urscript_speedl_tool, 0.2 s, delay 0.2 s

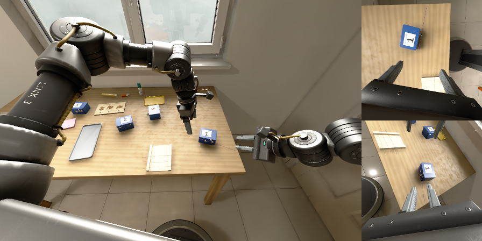R 237 440 302, -49 68 54, 24 -50 84, 26. L 50 430 400, 19 98 -5, -25 0 -97, 92. Base. Camera 604, 0 72 70, 100 0 0

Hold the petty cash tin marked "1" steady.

speedl(in_tool([0.004, -0.004, -0.002, 0.00, 0.00, 0.00]), a=5) # right
rq_move(195) # right
speedl(in_tool([-0.001, 0.003, -0.002, 0.00, 0.00, 0.00]), a=5) # left
rq_move(41) # left
set_base([0.000, 0.000, 0.00])
